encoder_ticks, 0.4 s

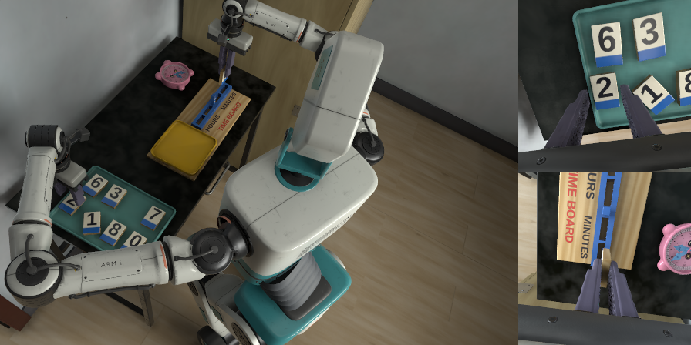R joints 103 28 -94 66 -80 96 -77, 571 -199 111, 0 0 -100, 90 44 0, 11. L joints 108 70 -106 101 -84 90 -36, 439 392 49, 0 0 -100, -91 -41 0, 49. Torso joints 198. Base. Camera -150 453 1072, 31 -45 -84, -61 -77 19
3219,2367,973,2805,1137,3142,1169,11,3276,2844,844,3199,1093,3071,1642,49,198,0,0,2048

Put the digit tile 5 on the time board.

3195,2392,966,2848,1126,3115,1186,0,3276,2844,845,3200,1093,3071,1642,49,198,0,0,2048
